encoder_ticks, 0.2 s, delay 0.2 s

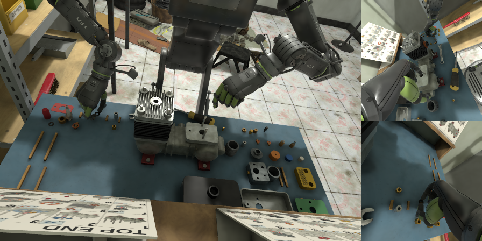R joints 35 73 -84 123 7 -65 104, 346 -340 21, 0 0 -100, 90 -43 0, 5, tips 18 33 107, 18 60 108, 7 45 64, -10 41 58, -22 41 52. L joints 40 40 -46 124 67 -77 -8, 371 72 182, -1 0 -100, -31 95 0, 39, tips 15 -10 124, 15 -84 125, 7 -43 74, -10 -40 66, -21 -39 60. Torso joints 458. Base. Camera 892 -154 662, -66 13 -74, -1 98 18
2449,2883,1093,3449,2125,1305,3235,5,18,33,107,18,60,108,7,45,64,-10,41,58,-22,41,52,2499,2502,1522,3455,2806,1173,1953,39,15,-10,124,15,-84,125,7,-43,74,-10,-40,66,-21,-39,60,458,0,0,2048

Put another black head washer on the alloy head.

2522,2963,1131,3552,2234,1368,3034,0,18,36,105,19,56,106,7,45,64,-11,42,58,-21,40,52,2499,2502,1522,3455,2806,1173,1953,39,15,-9,125,15,-84,125,7,-43,74,-10,-40,65,-21,-39,60,458,0,0,2048
